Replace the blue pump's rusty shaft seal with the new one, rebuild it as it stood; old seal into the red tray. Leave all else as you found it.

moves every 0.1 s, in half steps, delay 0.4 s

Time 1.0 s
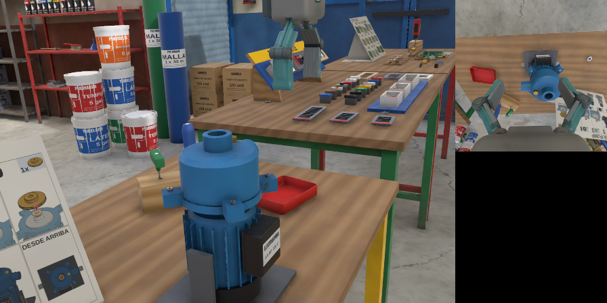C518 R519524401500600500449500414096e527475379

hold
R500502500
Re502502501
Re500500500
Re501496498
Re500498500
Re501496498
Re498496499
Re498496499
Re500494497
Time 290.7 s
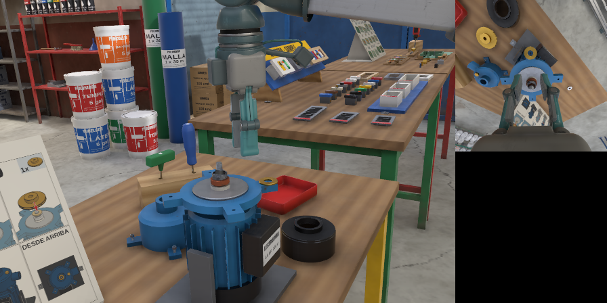C518 R495544405500600500525500403035e516491397

hold
hold
hold
R500514500
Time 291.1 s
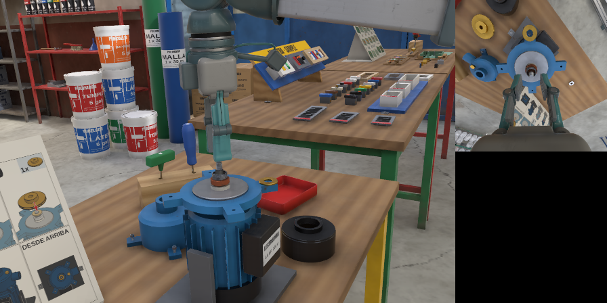C518 R489546404500600500525500403035e513493396

R501528502
R501536502
R503534501
R502528499
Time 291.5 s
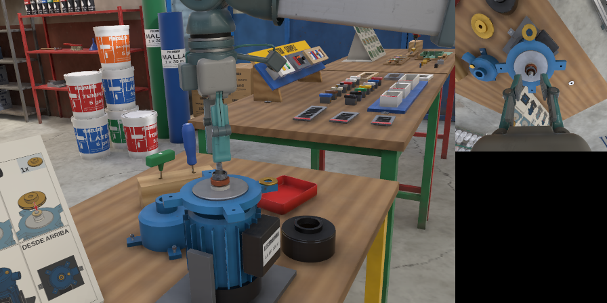C518 R489547403500600500525500403035e513494396

R500524500
hold
hold
hold
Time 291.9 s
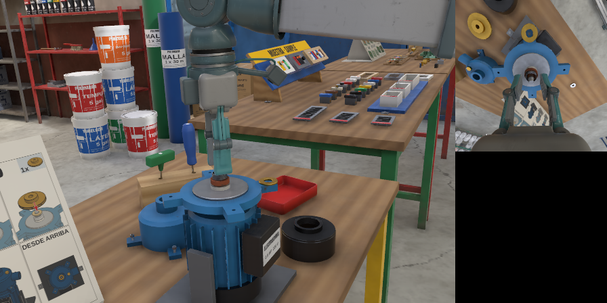C518 R490553403500600500525500403035e513499396

R500500500501500502486
hold
hold
hold
hold
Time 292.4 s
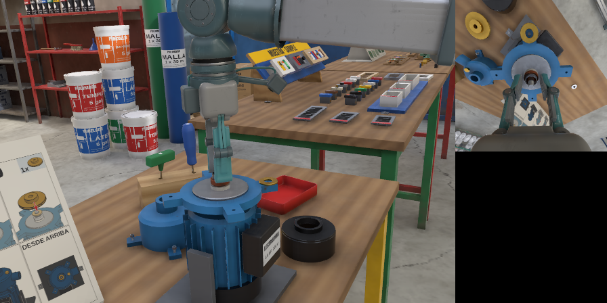C518 R490554403500600500525500403035e513500396

hold
hold
R500500500500500500497
hold
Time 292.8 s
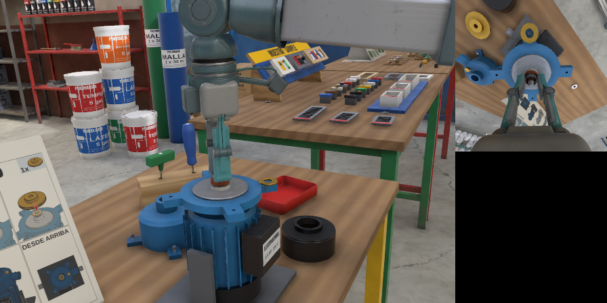C518 R490554403500600500525500403023e513500396

hold
R500478500
R497456499
R480438493
R459442489
R434480483
R423524480
R434552483
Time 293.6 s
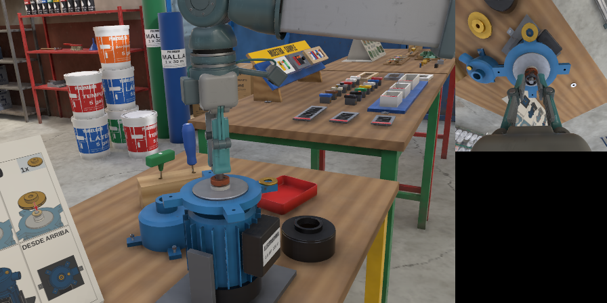C518 R489549403499600500525500403023e513495396

R453552488
R475534494
hold
R496506498
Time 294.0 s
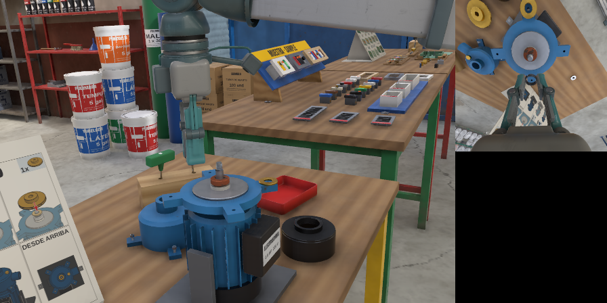C518 R477549400500600500525500403023e501496393

hold
R500500500
hold
R501508502
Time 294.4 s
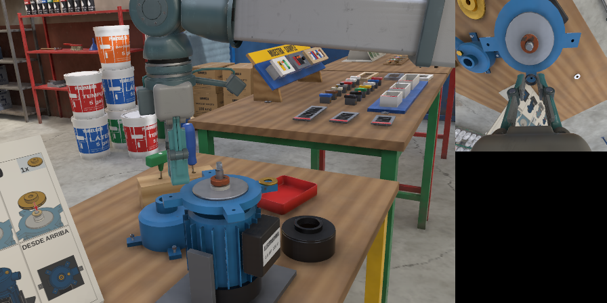C518 R474554399500600500525500403023e498499393

R500520500
R500530500
R500530500
R500522500
hold
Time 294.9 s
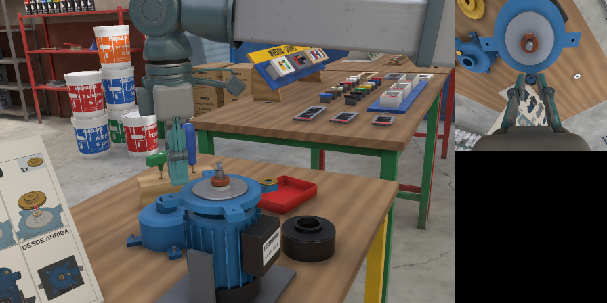C518 R474554399500600500525500403023e498501393

R500506500500500500511
hold
hold
hold
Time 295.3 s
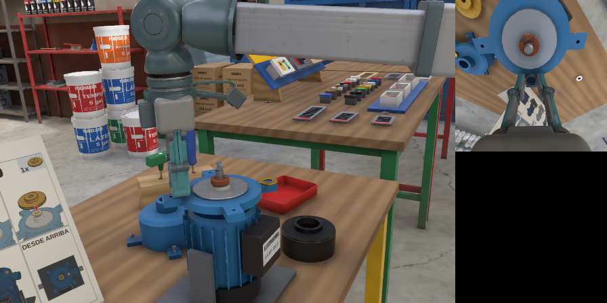C518 R474559399499600500525500403023e499504393

hold
hold
hold
hold
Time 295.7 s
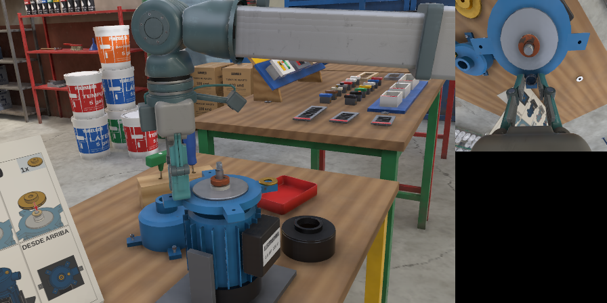C518 R474559399499600500525500403033e499504393

R500476500
R503450501500500500503
R516422504
R538414510500500500508
R568434518
R590466523
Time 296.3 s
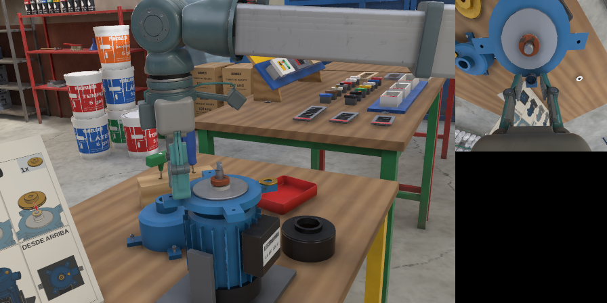C518 R474556399500600500525500403034e499501393

R576508518
R544534511
R516534504
hold
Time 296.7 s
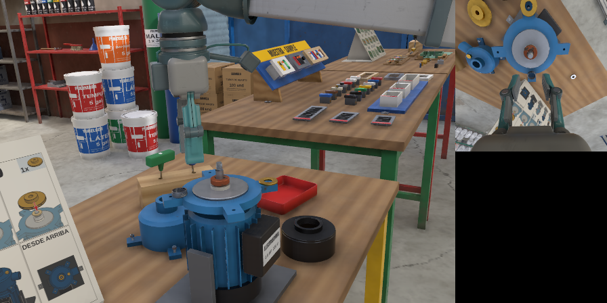C518 R484544402499600500525500403042e508491395

hold
hold
hold
R500514500
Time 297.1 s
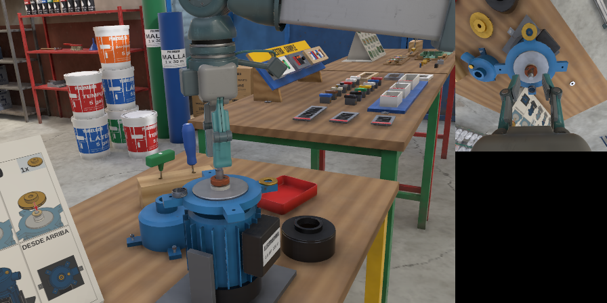C518 R489549403499600500525500403042e513496396

R500528500
R500536500
R500534500
R500528500
R500524500
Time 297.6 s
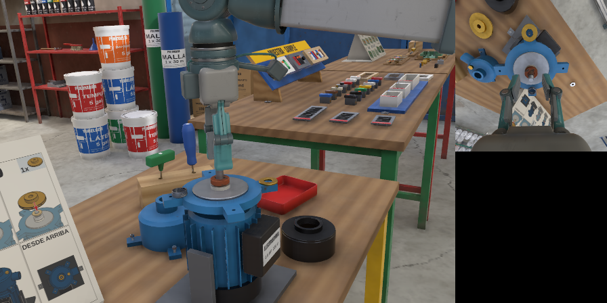C518 R490551403500600500525500403042e513497396

hold
hold
R500502500
R500502500500498500484
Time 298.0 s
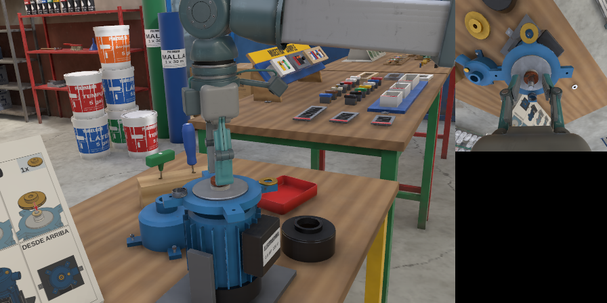C518 R490556403500600500525500403042e513502396

hold
R500500500
hold
hold
R500500500500500500497
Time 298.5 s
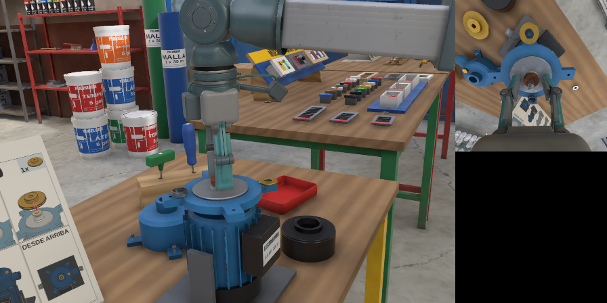C518 R490557403500600500525500403042e513503396

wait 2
R500478500
R500454500
R502428508500502500500
R508420521
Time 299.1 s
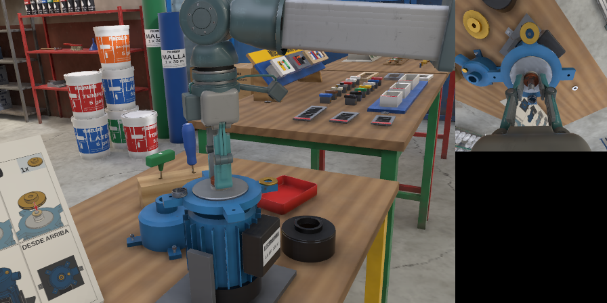C518 R490557403500600500526500403028e513503396

R520448553499504498500
R532484586499506498500
R540524607500508500500
R543546612500508500500
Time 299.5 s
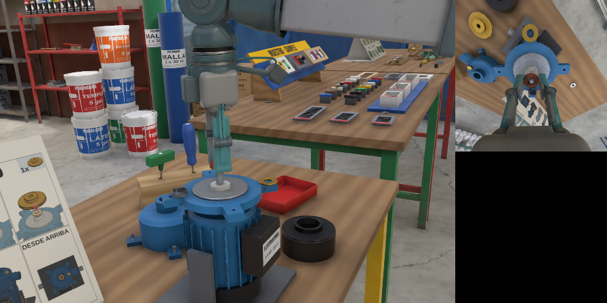C518 R490547404499600500525500403028e514494397

R543558609502508499500
R543562609502508499500
R542564610502508499500
R542564610501508502500
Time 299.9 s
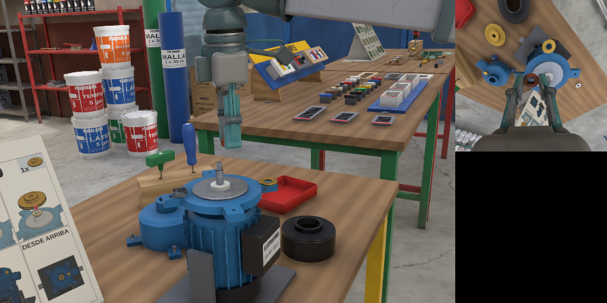C518 R496548420500600499521500402028e519495411

R541564608501508502500
R541564608500508500500
R541564608500508500500
R542564610500508500500
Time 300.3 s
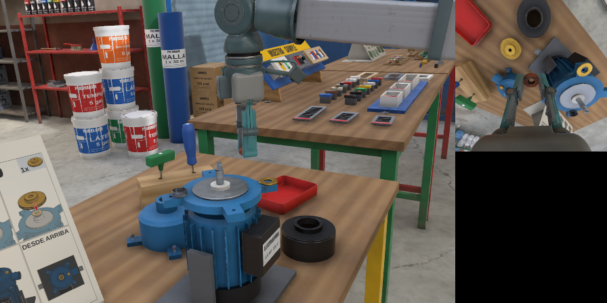C518 R503559439500600500517500401028e525504427

R542564607502508499500
R542564607502508499500
R542564607502508499500
R541562608500508500500
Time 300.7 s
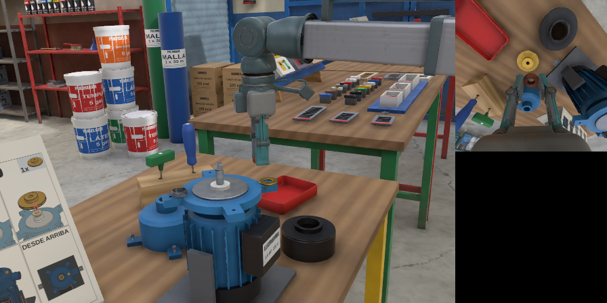C518 R510570458500600499512499401028e531514444

R541562606501508502500
R537558599501508502500
R533550583502508499500
R523536563
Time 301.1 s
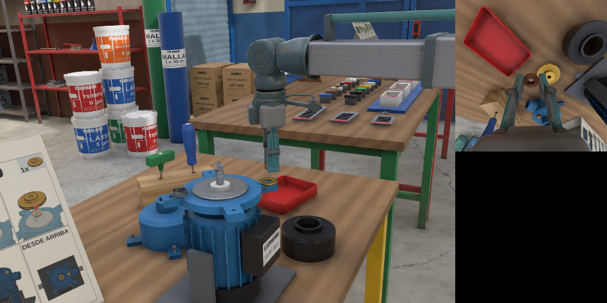C518 R517581476500600500507500400028e536523460

R512520537
R507510517
R503504505
hold
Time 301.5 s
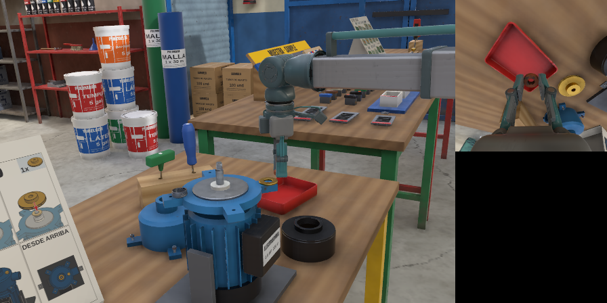C518 R523590491500600500503500400028e541531474

hold
R503520501
R504540502
R504562502
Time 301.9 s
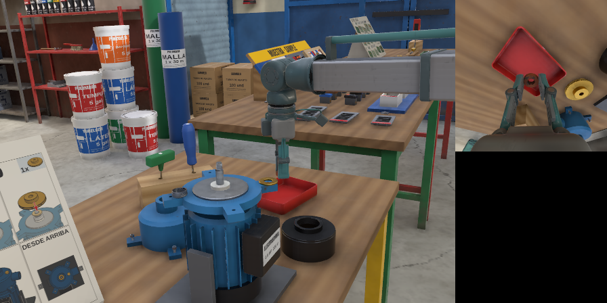C518 R524591493500600500503500400028e541532475

R504568502
R501562502
R500548500
R500528500
R500512500499500503514
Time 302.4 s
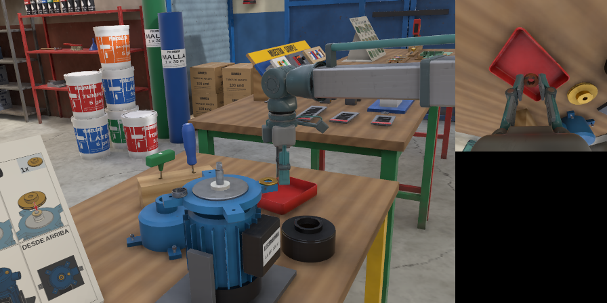C518 R524598493500600500503500400028e542540476

R500504500
R500500500500500500500
hold
hold
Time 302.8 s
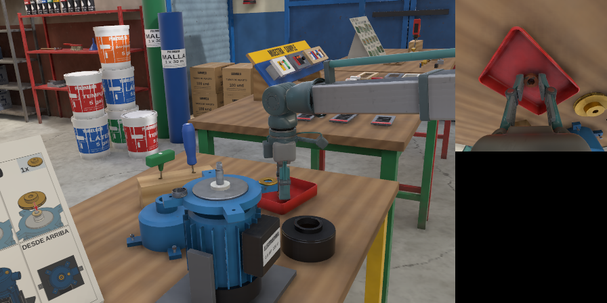C518 R524606494500600500503500400028e542545476

hold
hold
hold
R500476500
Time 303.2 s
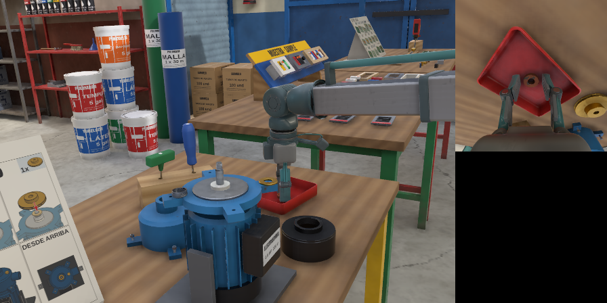C518 R524606494500600500503500400042e542546476

R500450496
R494422482
R485410463
R470410434
R461418409
R454424395
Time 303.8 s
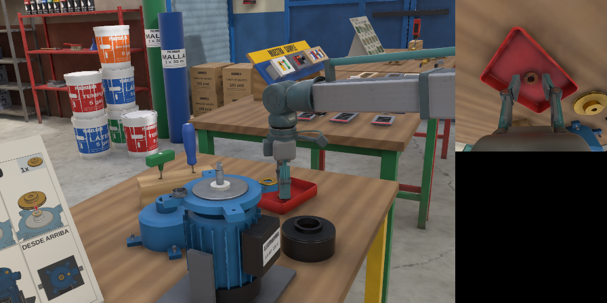C518 R524601493500600500503500400042e542540475

R453428389
R452430387
R452430387
R452428387
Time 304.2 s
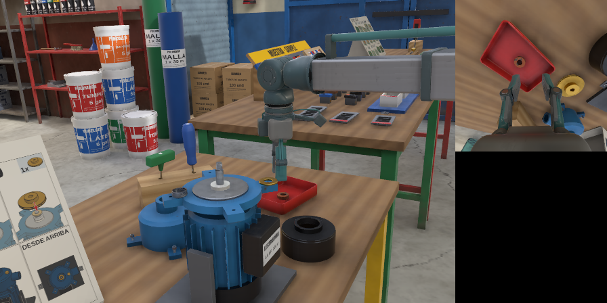C518 R519586482500600500503500400042e537527463

R452428387
R452428387
R452430387
R452430387
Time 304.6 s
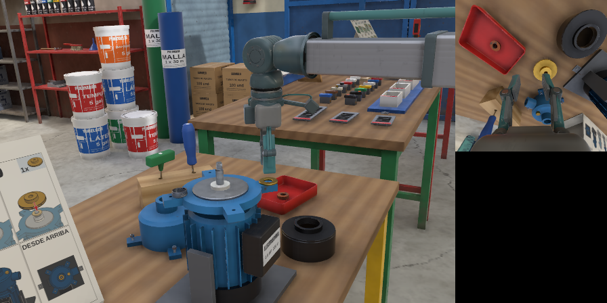C518 R511574463500600501503501400042e530516445

R452430387
R452430387
R452432387
R450442383
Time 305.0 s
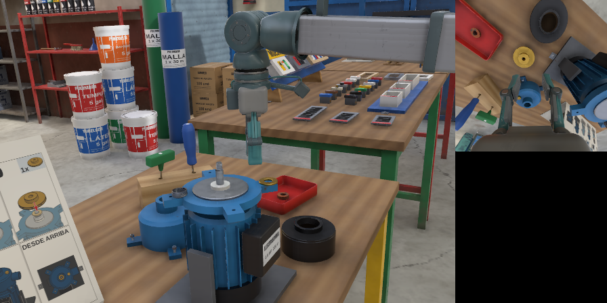C518 R503561443500600501502501400042e523505428

R447454378
R446472374
R445488372
R445506372
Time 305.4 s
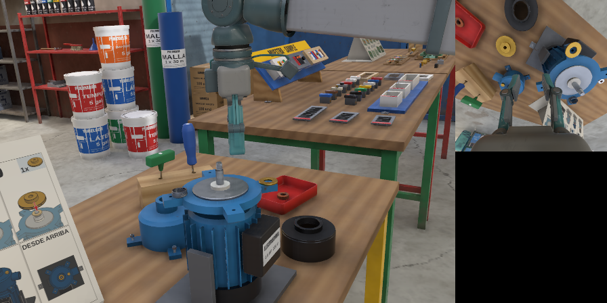C518 R494549424500600501503501400042e516495411

R445522372
R447542378
R451560385
R453576393
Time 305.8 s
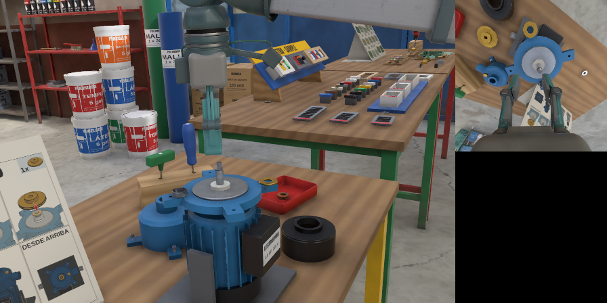C518 R485545402500600501502501400042e508492392

R455586396
R457594400
R459596403
R460598405
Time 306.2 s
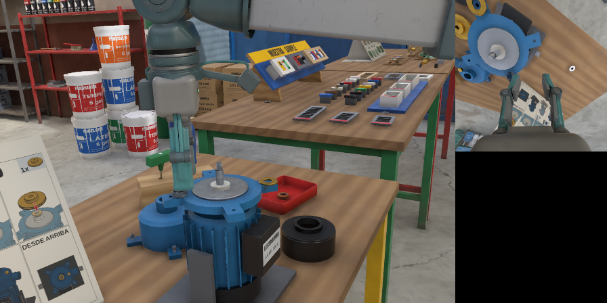C518 R476552382500600501503501400042e500500375

R461598407
R461598407
R461598407
R461598407
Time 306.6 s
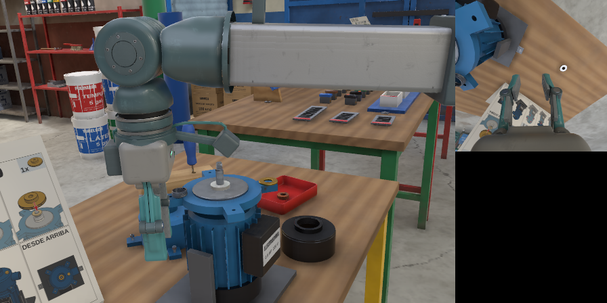C518 R469568365500600500503500400042e493514360

R463592413
R469576428
R476558444
R487534466
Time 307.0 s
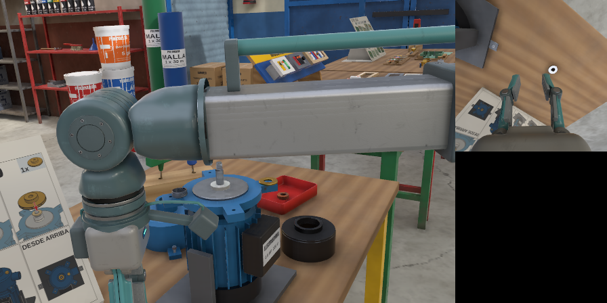C518 R462585349500600500502500400042e486529346

R494516485
hold
hold
hold
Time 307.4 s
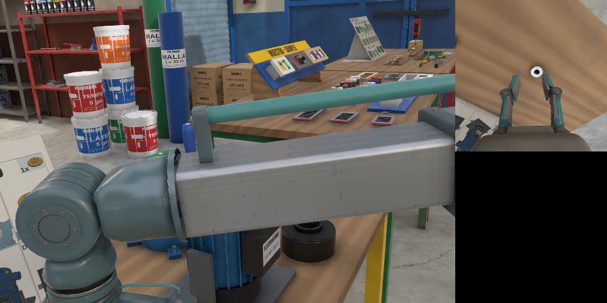C518 R457598337500600500503500400042e482539337

R502514499
R501528497
R501534497
R499532498
R500526500
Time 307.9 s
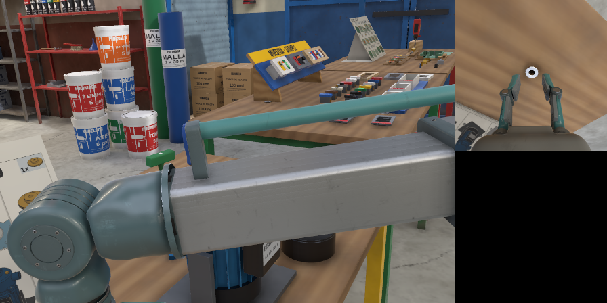C518 R457599336500600500503500400042e482540337

R500524500
R500516500
hold
hold
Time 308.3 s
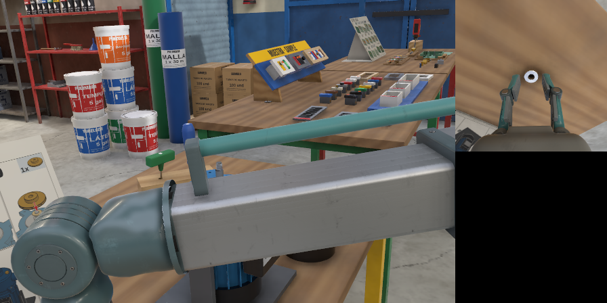C518 R457604336500600500503500400042e482545336

R500500500500500500484
hold
hold
hold
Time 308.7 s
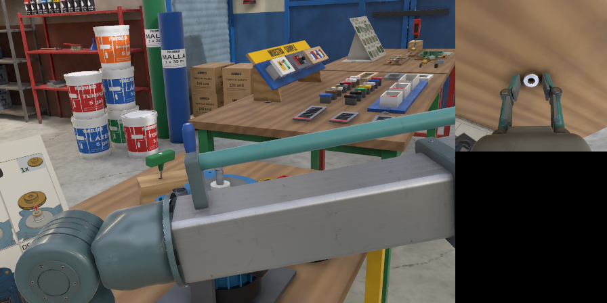C518 R457607336500600500503500400042e482547336

hold
hold
hold
R500500500500500500496
hold
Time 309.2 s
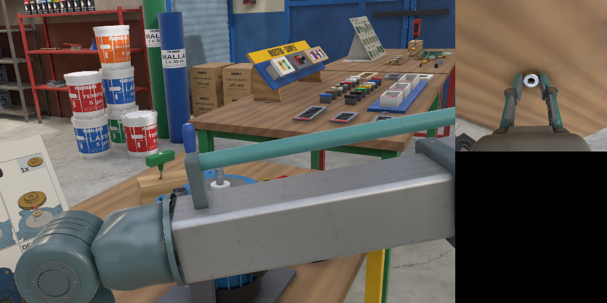C518 R457607336500600500503500400028e482547336

hold
R501478502
R504452507
R514426527
R526414552
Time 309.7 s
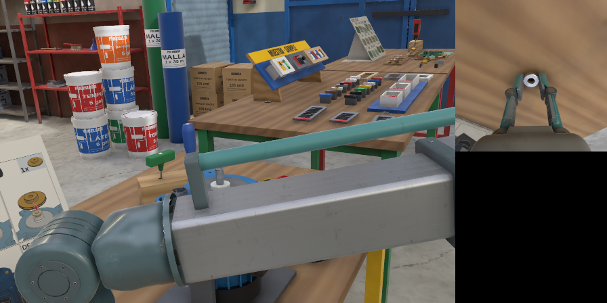C518 R457607336500600500503500400028e482547336

R535408572
R541408585
R543406588
R542408591
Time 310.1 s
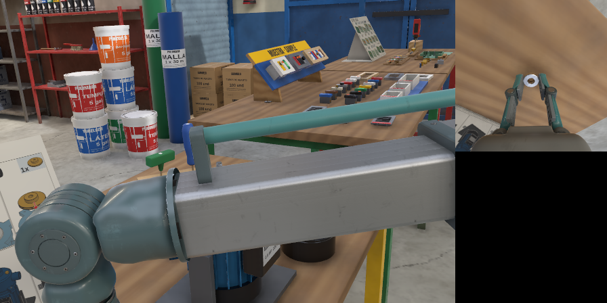C518 R459596339500600500503500400028e484537340

R543408588
R544408590
R544408590
R544408590
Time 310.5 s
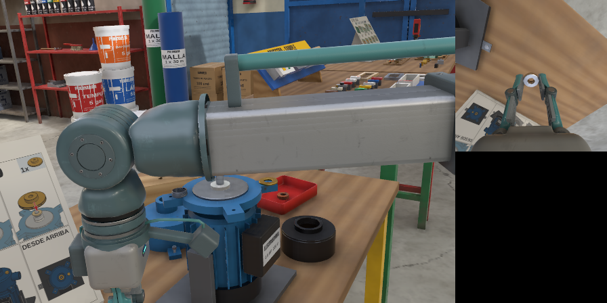C518 R466581354500600500503500400028e491523353

R542410591
R545410592
R544414595
R546420598
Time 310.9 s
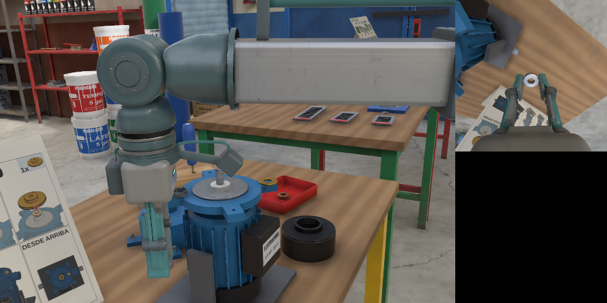C518 R473565370500600500503500400028e498509366

R548438602
R548458602
R543480588
R533498569
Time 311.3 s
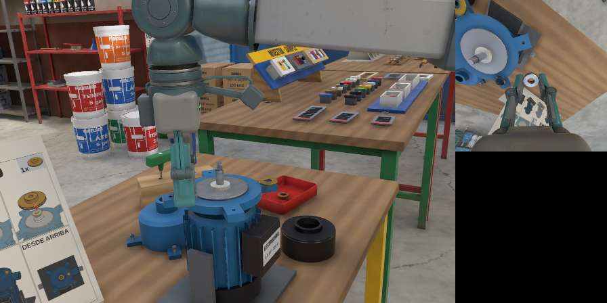C518 R481550385500600500503500400028e505496380

R520504542
hold
hold
hold
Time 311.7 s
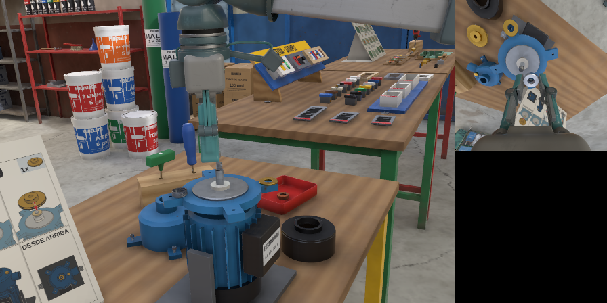C518 R488545401500600500503500400028e512492394

hold
R499512498
R499522498
R500530500
R500528500
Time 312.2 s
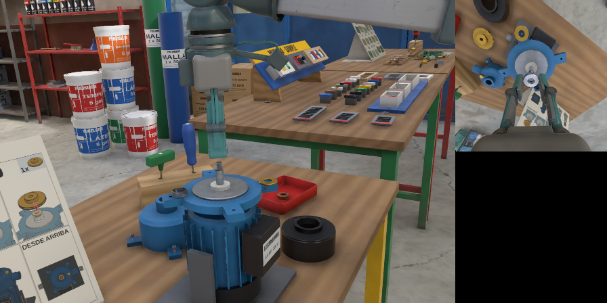C518 R489545403500600500503500400028e513492396

R500526500
R500526500
R500526500
R500526500
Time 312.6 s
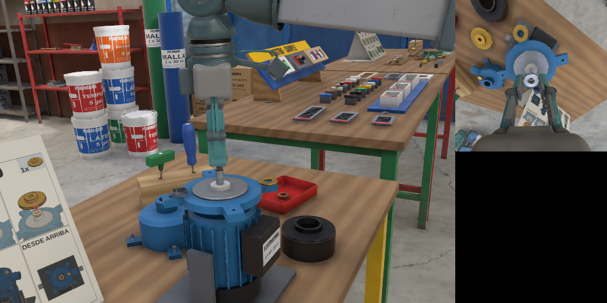C518 R489549403500600500503500400028e513496396

R500526500
R500524500
R500518500
hold
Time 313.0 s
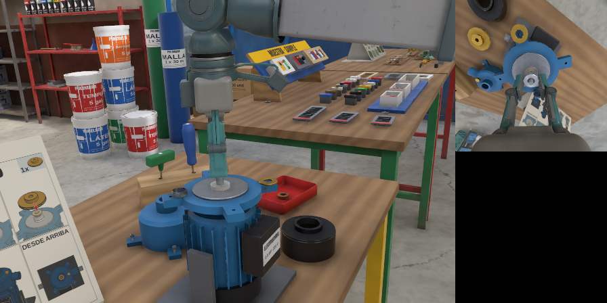C518 R489554403500600500503500400028e513500396

hold
hold
hold
R500500500500500500514
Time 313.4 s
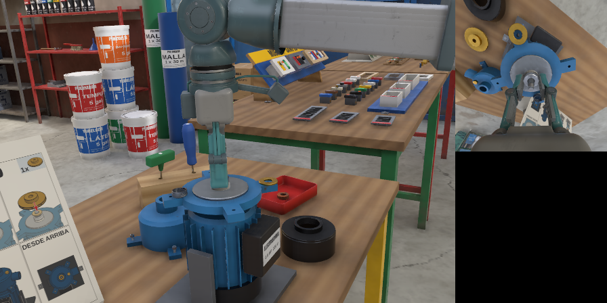C518 R489557403500600500503500400028e513503396

hold
hold
hold
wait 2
R500476500
